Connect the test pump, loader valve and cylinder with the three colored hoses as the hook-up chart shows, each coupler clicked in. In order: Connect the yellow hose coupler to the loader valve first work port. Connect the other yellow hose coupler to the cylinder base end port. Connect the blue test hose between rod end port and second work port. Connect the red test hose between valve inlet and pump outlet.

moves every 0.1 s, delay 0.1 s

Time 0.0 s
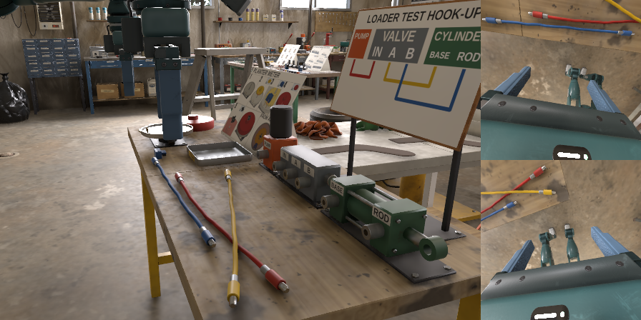C517 R478527370501600500522500403110e446484304 L437533481500600499523499403110e364478495

hold
B501502500
B505506502
B510511504
B514517505
B518522506
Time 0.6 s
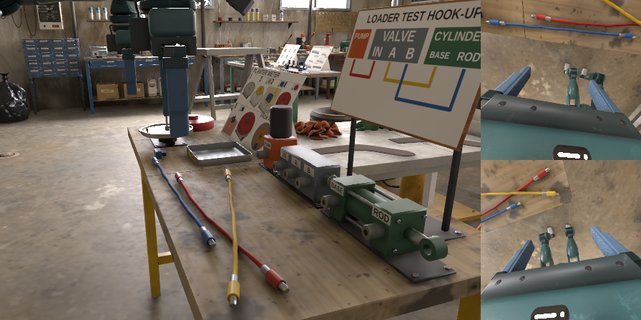C517 R480527375501600500523500403110e448484307 L439533486500600499524499403110e364478497

B522526507
B525530509
B527533510
B528535510
B530536510
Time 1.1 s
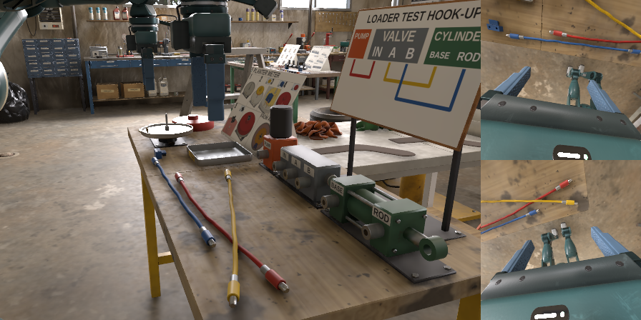C517 R488527395501600500526500403110e458484327 L443533504500600499526499404110e369478515

B529536510
B529536511
B527533510
B526531509
B523527508
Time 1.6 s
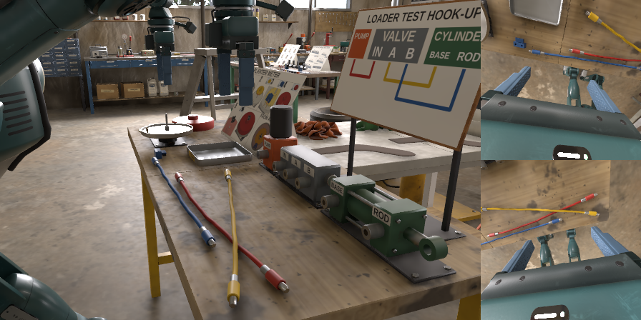C517 R499527425501600500530500405110e471484354 L449533533500600499530499405110e374478538

B520524507
B516519506
B512514504
B507509503
hold
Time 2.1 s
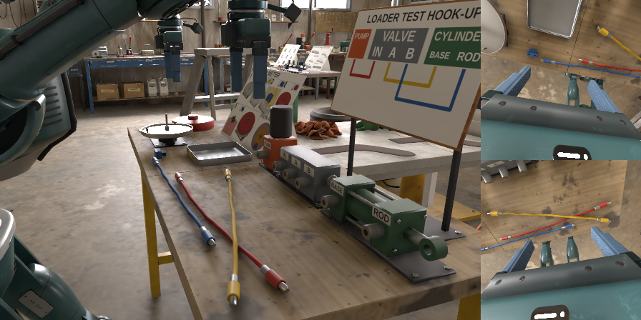C517 R504527441501600500532500405110e478484371 L452533547500600499533499405110e377478552

hold
hold
hold
hold
hold
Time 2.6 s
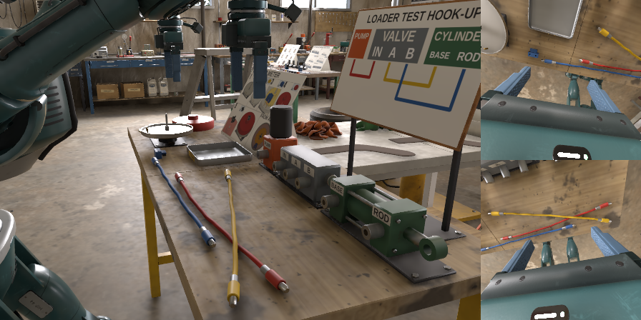C517 R504527441501600500532500405110e479484372 L452533548500600499533499406110e377478553

hold
hold
L499500501
L497501502500499500500
L493502505499498499500
L488504509499497498500e484514509
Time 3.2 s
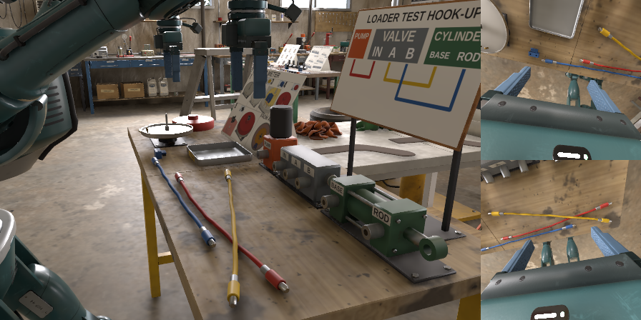C517 R504527441501600500532500405110e479484372 L451533548500600499534499406110e376478554

L484506511499495497500e479521512
L482508511498495496500e476526513
L481511511497495495500e473531513
L480514509497494495500e473536512
L482517506497494495500e475541511
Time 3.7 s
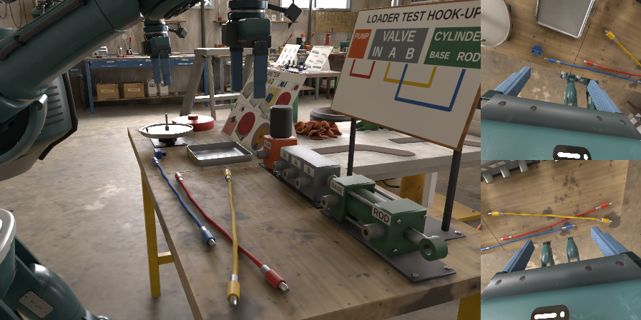C517 R504527441501600500532500405110e479484372 L442537554508600495541492409110e365490560

L486518503497495494500
L489518499497495493500
L493518496496495493500
L497517493496496493500
L500515491497497493500
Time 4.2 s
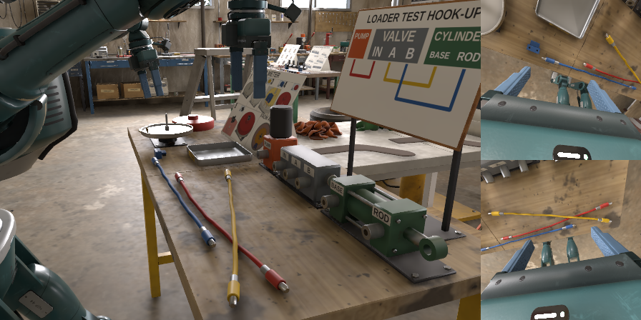C517 R504527441501600500532500405110e479484372 L436547554521597490548480415110e354515564

L502511490497498494500e500540499
L503509491497498494500e502535497
L504506492498499495500e502525497
L502505494499499497500e502516498
L502503496e502510499
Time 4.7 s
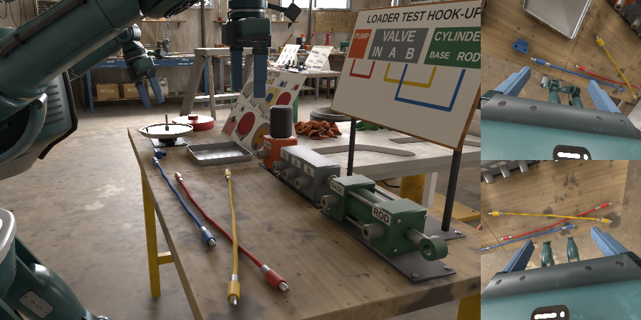C517 R504527442501600500532500405110e479484372 L437552549533594486549471418110e354535563

Le501503500
hold
hold
hold
hold
Le503505500
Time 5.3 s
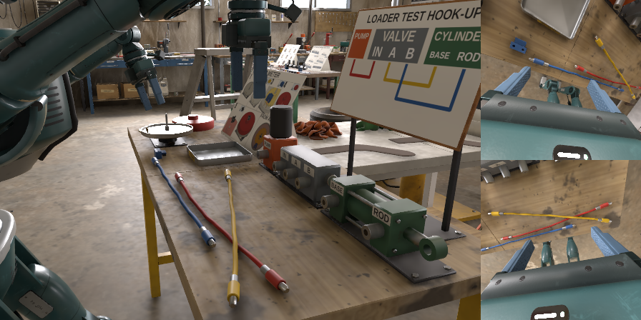C517 R504527441501600500532500405110e479485372 L438552548533593486549471418110e354538563

Le506512499
Le507513499
R500502498500502500460 L502501498500499500460
R499506495500506500460 L505503496501497500460e503498501
R499511490500511500460 L511505493502494501460e503486504
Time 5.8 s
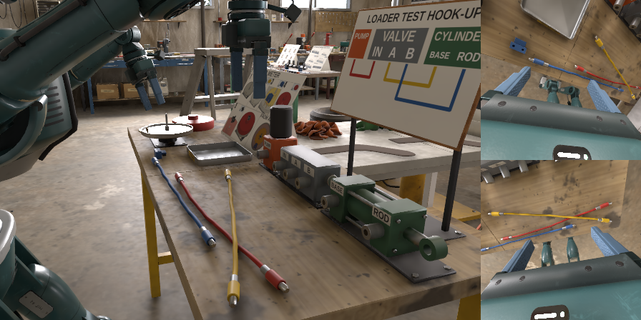C517 R504527441501600500531500405106e479485372 L438553548533593486549470418109e357541563

R499517485500516499460 L517508489502490502460e509483506
R498521481500520499460 L520510486502487502460e522498505
R497524479500524499460 L524511484502485502460e536514503
R497526477500526499463 L527513482503485502462e545520500
R498526477500526499500 L528513481503485503500e546514498
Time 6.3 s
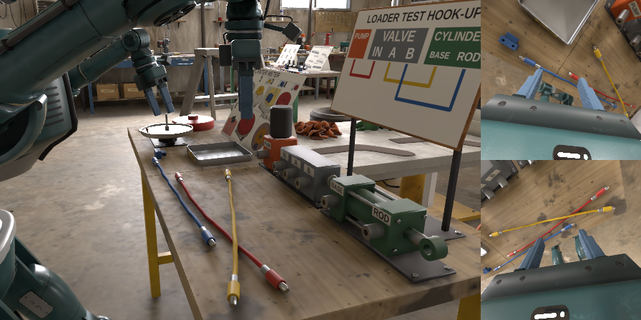C517 R502537433502600500499500400061e478487363 L447557542532595496565475428064e366540565

R497526476500526499500 L527513480503484503500e545507497
R497527476499526499500 L527513481502484503500e543502495
R497527477499527499500 L527513481502484503500e542500493
R497526477499526499500 L527512481502485503500e541496492
R497526477499526499500 L526512481502485503500e539493491
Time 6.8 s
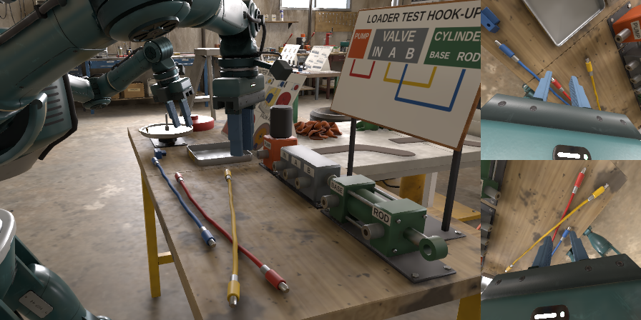C517 R501550421504600498456500410033e476491351 L460563532526596508583482447035e391544562

R497526477499526499500 L526513481502484503500e538491489
R497526477499526499500 L526513481501484504500e537490487
R497527476499526499500 L526514482501485504500e536488485
R497526476499526500500 L526515482501485503500e534489483
R497526477499526500500e496516484 L527517481500485503500e533489481
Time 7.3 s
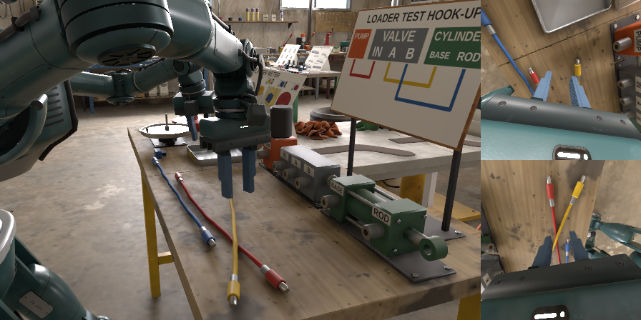C517 R499565409504600495418500442033e473496342 L475570521514597518596491474035e412539556

R497526478499526499500e496521483 L526518481500485503500e531488480
R497526478499525499500e495520484 L526518482500485503500e530488478
R497523480499522500500e495518486 L523516484500487503500e526494478
R497517485499516500500e496515490 L516512488499491502500
R499510491499510500500e497509493 L510507493499494501500
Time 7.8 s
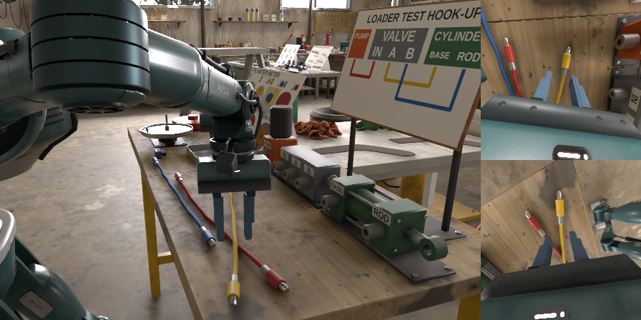C517 R498579397501600492401500487033e470506333 L489580511502598521600498502035e429533544

Re499505497 L504503497
R500500499500501500500 L501501499
hold
hold
R500505500500501500491 L500505501500501500491
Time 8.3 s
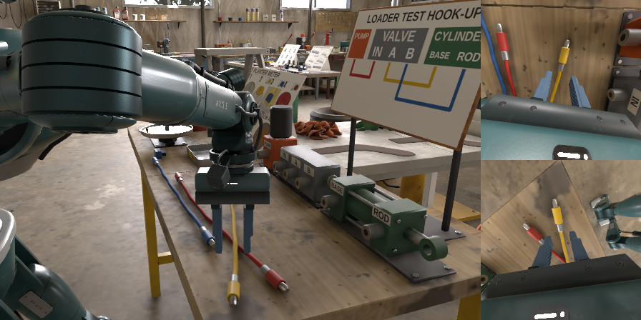C517 R497583393500600491400500500033e469509331 L492583508498598521600500509035e432534541

R501511500 L500511502
R501519499499501500500 L500520503
R500524499499501500500 L500526504500501500500
R500526499500501500500e504515502 L499526505
R500523498e502515500 L499523505
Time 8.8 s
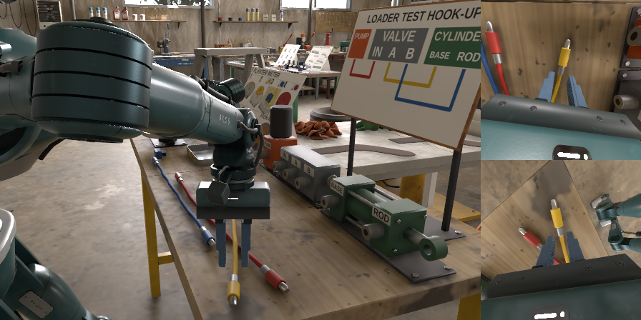C517 R497590393500600490400500501024e471511333 L493590510498598520600500508026e431538541

R500516498 L500515503
R500509499 L500509502
hold
hold
L500500500
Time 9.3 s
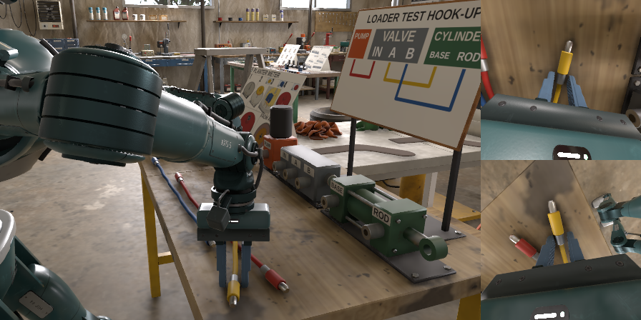C517 R497598392500600491400500502024e472515333 L492598511499598520600500508026e430541541

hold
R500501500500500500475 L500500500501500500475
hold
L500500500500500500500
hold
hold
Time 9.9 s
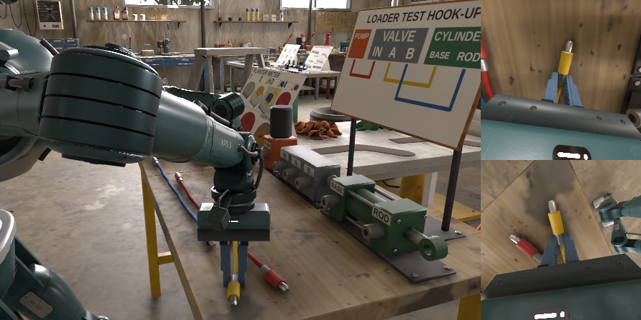C517 R497598392500600491400500502013e472515333 L492598511499598521600500508013e430541541

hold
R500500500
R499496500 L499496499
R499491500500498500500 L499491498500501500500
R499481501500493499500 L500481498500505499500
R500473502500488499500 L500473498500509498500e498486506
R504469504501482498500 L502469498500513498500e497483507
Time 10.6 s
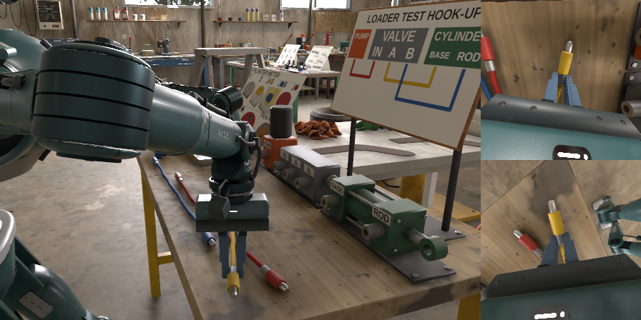C517 R497594392501600491400501497012e471514332 L492594511500598521600499505013e430540542

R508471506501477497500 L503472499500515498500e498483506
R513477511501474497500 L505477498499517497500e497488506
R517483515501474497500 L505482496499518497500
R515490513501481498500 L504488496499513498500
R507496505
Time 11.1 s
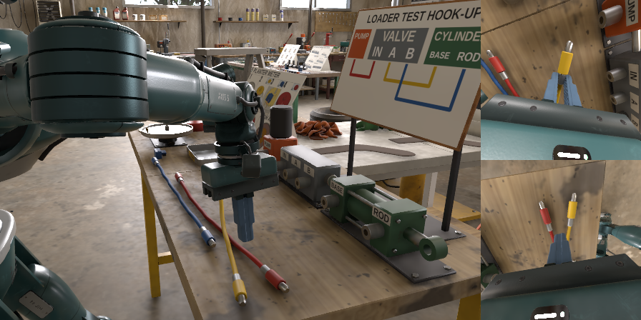C517 R503579398510599495412507453000e470510332 L494579509512598518596493473013e428532545

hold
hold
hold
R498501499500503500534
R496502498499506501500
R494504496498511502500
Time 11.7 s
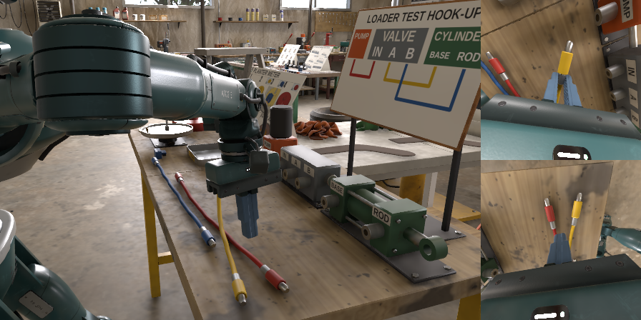C517 R504579398510599495413507451000e471510333 L494579509512598518596493472013e428532545

R491506495498515502500
R490506494498517503500
R490506493498517503500 L500499500
R493505495499513502500
R495503497500508501500
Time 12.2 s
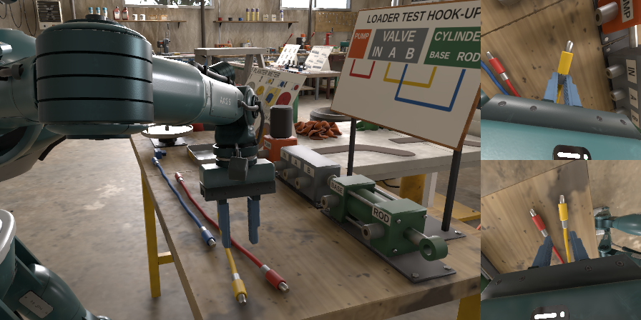C517 R499582396504599490403501477034e471511333 L494579509512598518596493472013e428532545

R497501499500504501500
hold
hold
R500505500500499500491
R500511499500498500500
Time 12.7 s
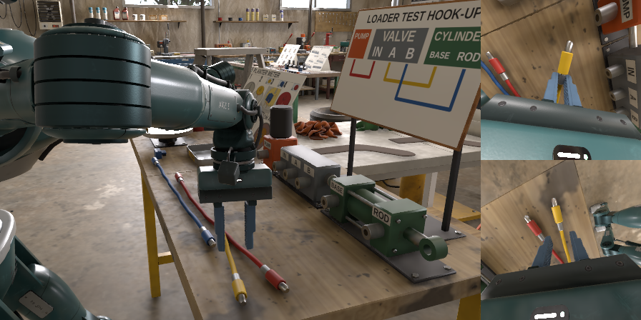C517 R498582395501599490401500485034e471511333 L494579509512598518596493472013e428532545

R501520498500498500500
R501526497500498500500e503505503
R500526497
R500522498
R500516498
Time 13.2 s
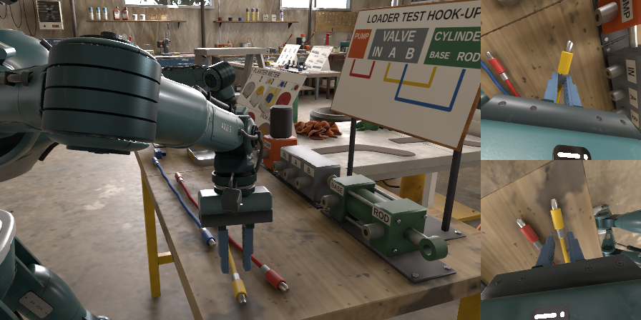C517 R498593394502599490402500482025e472514334 L494579509512598518596493472013e428532545

R500508499
R500503500
R500501500
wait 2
R500500500500500500475
hold
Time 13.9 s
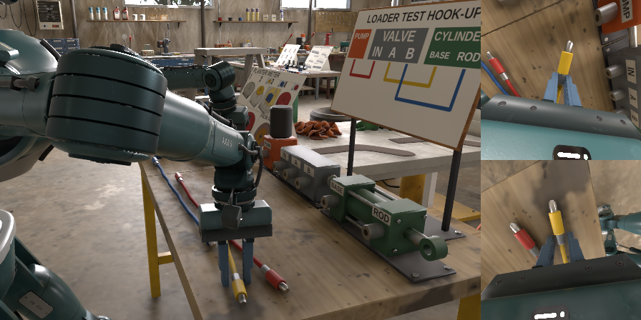C517 R498598393502599490402500482025e473516334 L494579509512598518596493472013e428532545

hold
hold
hold
hold
R500498500500499500500 L499498499
R499494500 L498495499
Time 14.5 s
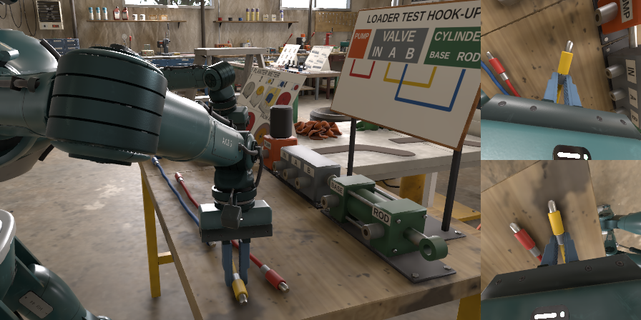C517 R498598393502599490402500482013e473516334 L494579509512598518596493472013e428532545

R498486500500496499500 L498491498500502500500
R499476501500491498500 L499489498500505499500
R503469503501485498500 L501490499499509498500
R508468507501479498500 L503493499499512498500
R513472511501476497500 L505497498499513498500
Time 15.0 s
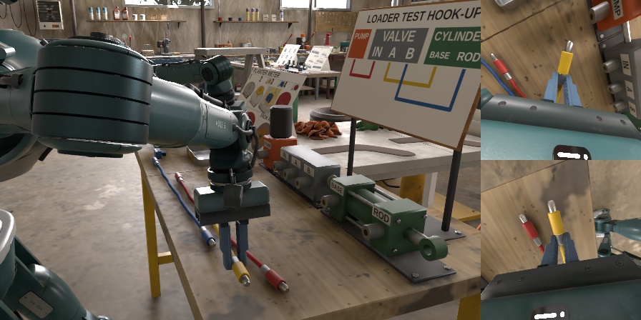C517 R498590394505599490404502472013e470513332 L494575508514597517594492467013e427530546

R518479515502475497500e504489508 L505498496499514498500
R521483519503474497500 L505499495499514498500
R522485520503475497500 L505499494498514498500
R522486521503475497500 L505500493498515498500
R520489522503474497500 L506500491498514498500
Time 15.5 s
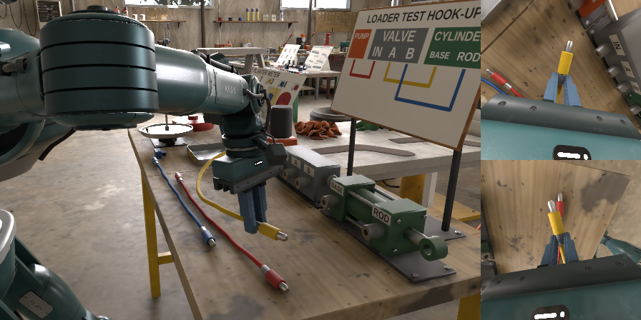C517 R507577401513599498427508432013e472509335 L496574506522597510582488444013e426530547

R518493524503474498500 L507500488498514498500
R516497527504474498500 L507500485498514498500
R513499530504474499500e511498519 L507501484498514498500
R513500530504474499500 L508501483498514498500
R512502531504475499500 L509503482498514498500
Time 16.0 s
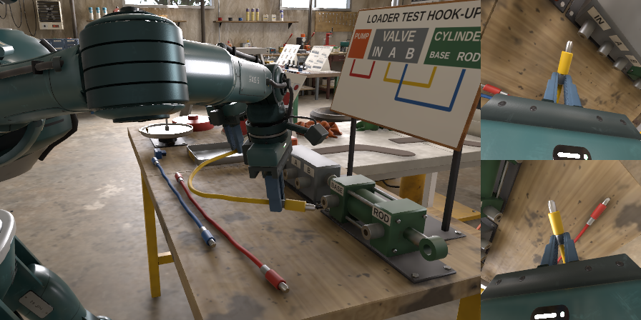C517 R517573416514598512472515405013e477508343 L500574499527596499562482423013e427532546

R509506532504475499500 L511505479498514498500e509502491
R506508534504475500500 L512508478498514499500e511501489
R504510534504476500500 L513510478498513499500
R503510529504480500500 L511510480498511499500
R502508521503486500500 L508507485498508499500
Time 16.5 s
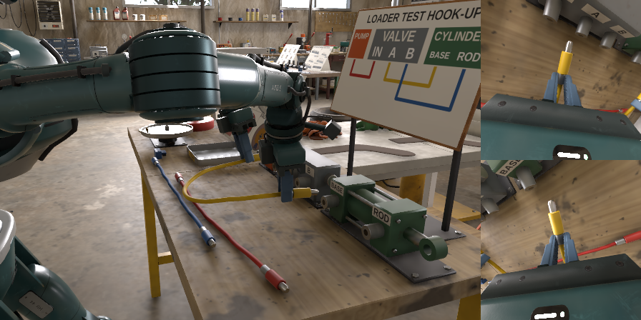C517 R522577434506597523518522404013e484512356 L506577488528595488539478411013e432533541

R500504511501492500500 L504504492499504499500
R499501505
L500500499
hold
hold
R503505500 L502505500500501501500
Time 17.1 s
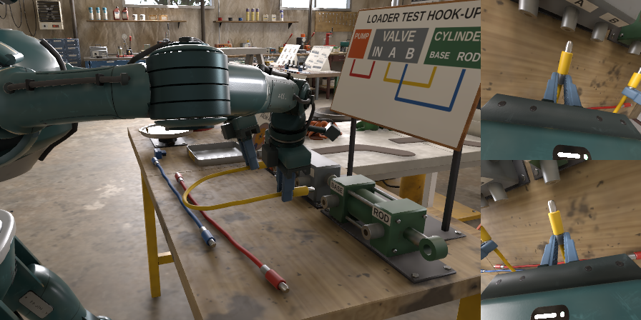C517 R523579440502596526532524408013e486515361 L508579483528595485532476408013e433535538

R506511502500499501500 L504511501
R507516503 L505516501500501501500
R507517503500499500500 L506516502
R506513502500499500500e502505507 L506513501
R505508502e502500508 L505508501
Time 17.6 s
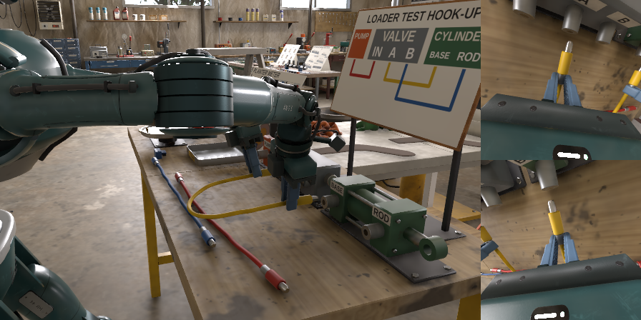C517 R526585441501597526532524409013e487518363 L510585484526595484531476408013e434538537

R506504502e501502505 L505504502
R506501502e501504504 L506502503
R508500503e501502506 L508500503
R509500504e502500510 L510499503
R512500505 L512499505
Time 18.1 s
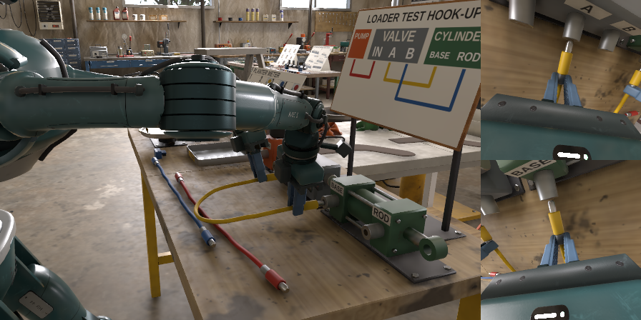C517 R529587442501597526533524409013e488520367 L513588485526595484531476408013e436539534

R515501505 L515500505
R516501506 L516500506
R518500506 L517500506500500499500
R519500506 L518501507500500498500
hold
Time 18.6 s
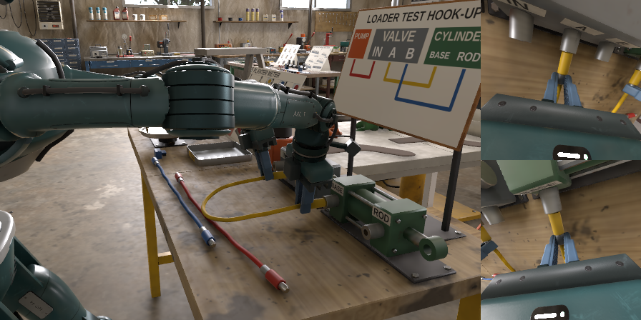C517 R533587444498597525533524409013e489521374 L517587486523596483531477408013e439538530

hold
R513501503 L514501504
R511501503 L511502503
R507501501 L507502502
R503501500 L503502500
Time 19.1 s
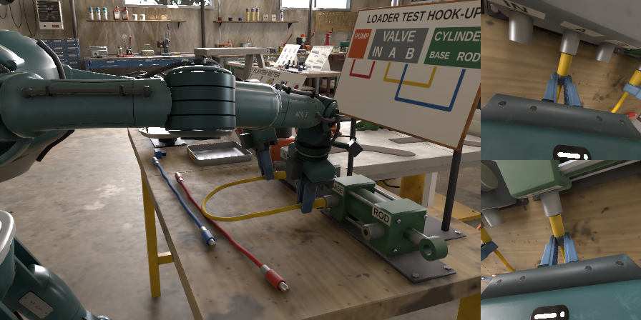C517 R534587444497597525532524409013e489522374 L518587486522596483531477408013e439538530

R501500499 L500501499
R499500498 L499501499
L499501499
hold
hold
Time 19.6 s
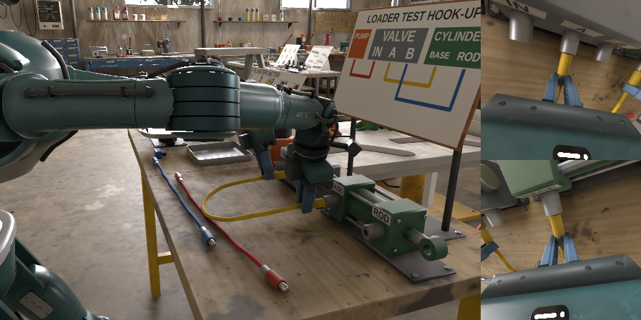C517 R534587444500596527532525409013e489521371 L518587486525595483531476408013e438539532

R499501498499500499521 L498502499500500499521
Le499497502
hold
R499500500500499499500
hold
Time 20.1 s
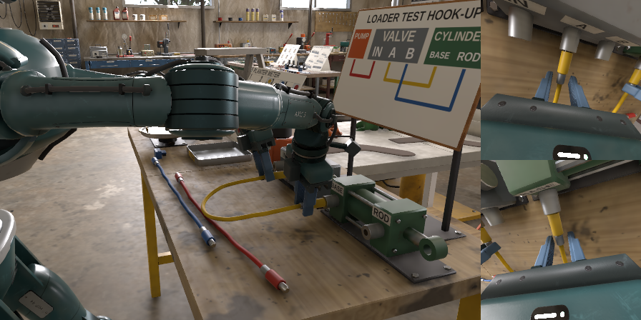C517 R533587443500597526532524409031e488520371 L517588486526595483530476408034e437538532

L500500500
R500496499 L499497500
R499492497 L497492501
R496487496500502500500 L492487504500498501500
R491483494499505500500 L484482507501495501500
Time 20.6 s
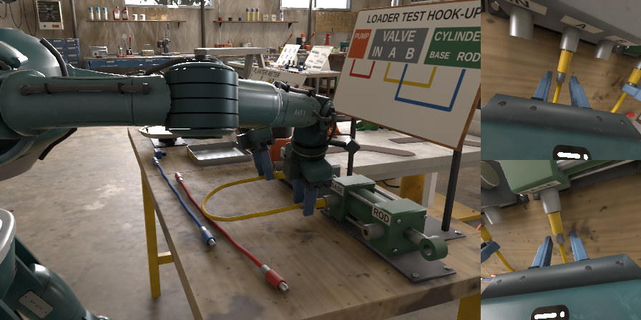C517 R533586443501597526533524409034e488520370 L516586486526595484530476408034e437537533

R486483493498510499500 L475482514501490501500
R480487494497516499500 L467487522501483502500
R475492497497521500500 L462492527502478503500
R473495497496523500500e496484493 L458495530502475504500
R473496497496524501500e497483499 L457496531502475505500
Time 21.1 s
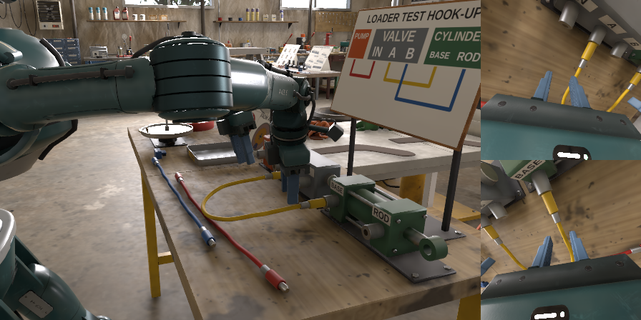C517 R524579440508597521511521403034e486513363 L502579496526596492553479418034e427534545

R473496497496525501500 L457496531501475505500
R473496497496525501500 L457496531501474504500e468495522
R472496497496524502500 L457496531501474505500e468493520
R472497497496525502500 L456496531500474505500
R472499497496525502500 L457499530499474505500
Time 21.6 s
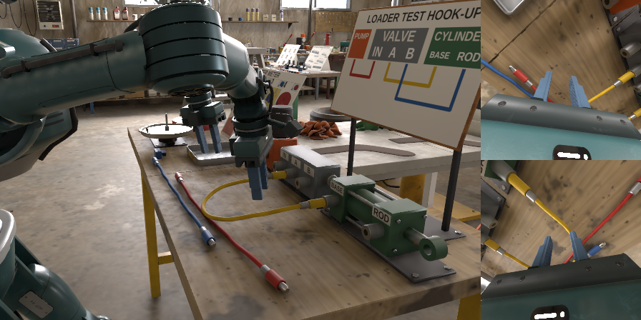C517 R511577439513598511471514406034e485505363 L481577511520598505583485447034e411532558

R473502497497524503500 L458503530499475505500
R473505497497524503500 L458505531499475505500
R472507497497524503500e500494510 L457508531498475505500
R473508497497523503500 L458509530498475504500
R473508498498523503500 L458510529498475504500
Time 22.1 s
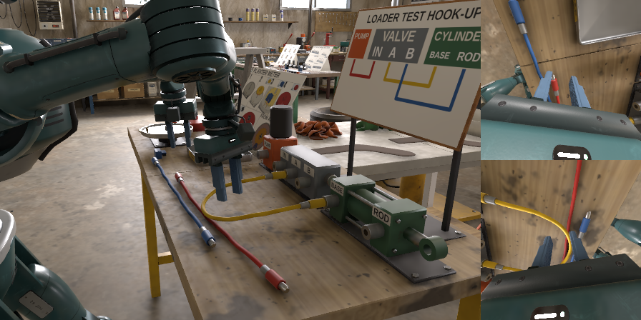C517 R494578437511599498428506431034e485501367 L456578530507599510600493497034e389531566

R474508497498523503500 L460509527498477504500
R478507497498519503500 L467508523498481503500
R485506499499513503500 L477505517498486502500
R492503500500508502500 L487503510499492501500
R497501500
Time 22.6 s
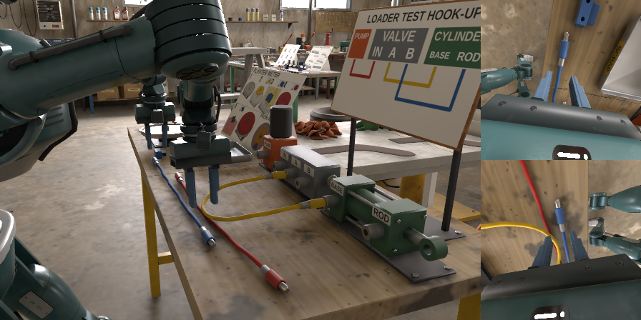C517 R482582436505600492409501459034e486502371 L438582543498600507594499533034e368528567

L499500500
hold
hold
R500505499500500500487 L501505501500500500491
R500511499 L501511502
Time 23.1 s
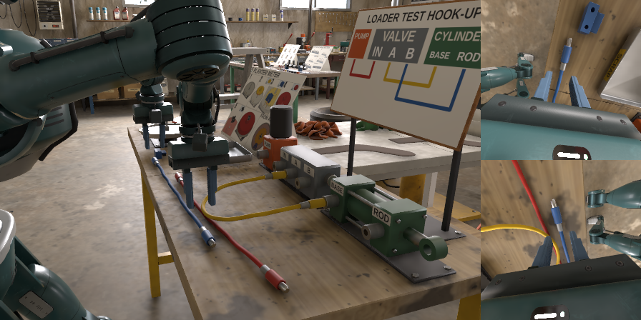C517 R481582436503600492407500464033e486502371 L436583544498600506593500537033e367528567

R501519499499500500500 L501520503500501500500
R501525500e503508509 L502526504
R501526499e503510507 L501527504
R501523498 L499523503
R500516498 L499516501
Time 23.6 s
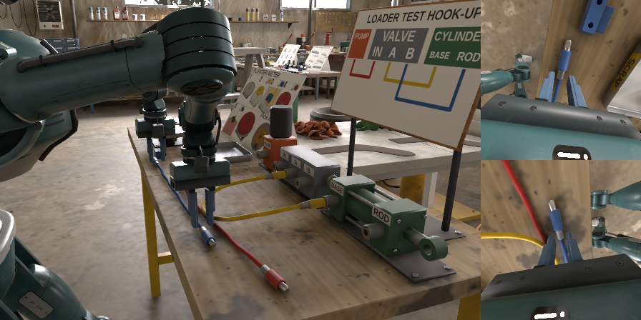C517 R481594436503600491407499464021e487506373 L437595546497600506593500536025e367530567

R500509499 L500509500
R500503500 L500504500
R500501500
hold
hold
R500500500500500499479 L500500500500500500475
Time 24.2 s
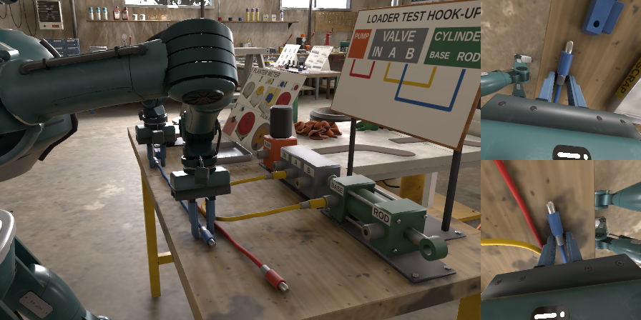C517 R482597435503600492407500464021e488509374 L437598546498600506593500536025e368531567

hold
R500500500500500500500
hold
hold
hold
R500498500 L499497500
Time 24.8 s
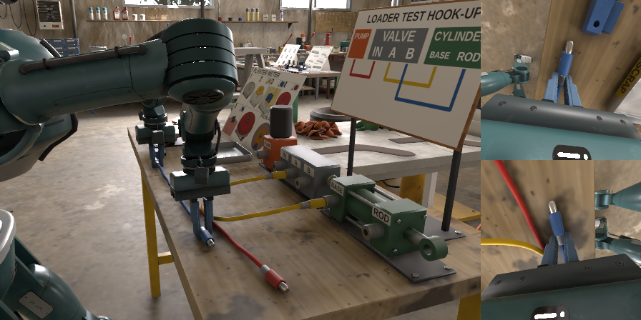C517 R482597435503600491407500464012e488509374 L437598546498600506593500536013e368531567

R499494500 L499493499
R499484499500498500500 L499484498501502500500
R500473497500496499500 L501473497501505500500
R504466495501492499500 L505466494500508499500
R511465493501488499500e492481482 L512465489500512498500e509493500
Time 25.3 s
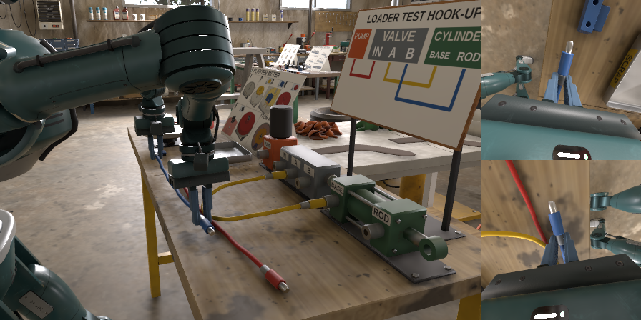C517 R481589435505600492408501460012e487506372 L437590545498600507595499532013e367529567

R519469491501483498500 L523469484500517498500e522496502
R526477489502480497500 L532477479500522497500
R532483488502478497500 L538484475500524497500
R533486488502477497500 L541486474500525496500
R533487488503476497500 L542487473500525496500
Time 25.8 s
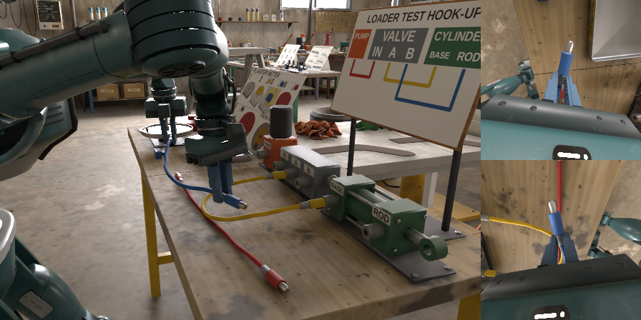C517 R494575429511599498428506431012e483500360 L452576534506600506600494495013e380529567

R533488487504476498500 L541488472499524496500
R532491486503476498500 L542490468499524496500
R530495485503478498500 L541495464499523496500e542501486
R529498484503480498500e494506484 L540498460498521497500e544500483
R529501483503480499500 L540500457498520497500e544501478
